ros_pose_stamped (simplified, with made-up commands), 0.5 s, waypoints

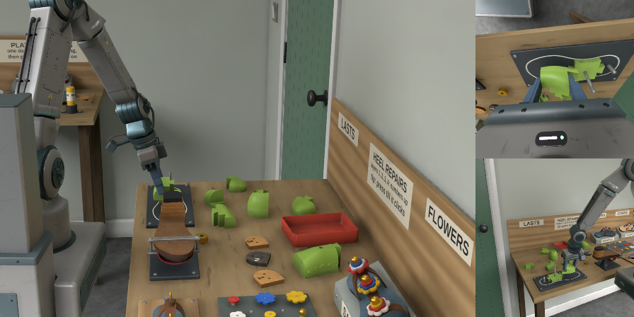R 393 -235 79, 3 -30 -95, 99 10 -1, 51. Base. Camera -1253 -422 709, 95 -1 -32, -1 -100 2
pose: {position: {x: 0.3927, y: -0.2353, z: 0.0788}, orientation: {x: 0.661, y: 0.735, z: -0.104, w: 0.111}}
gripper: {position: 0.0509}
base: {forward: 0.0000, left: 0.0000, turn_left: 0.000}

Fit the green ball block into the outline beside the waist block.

pose: {position: {x: 0.3919, y: -0.2344, z: 0.0632}, orientation: {x: 0.658, y: 0.736, z: -0.105, w: 0.121}}
gripper: {position: 0.0371}
base: {forward: 0.0001, left: 0.0000, turn_left: 0.000}
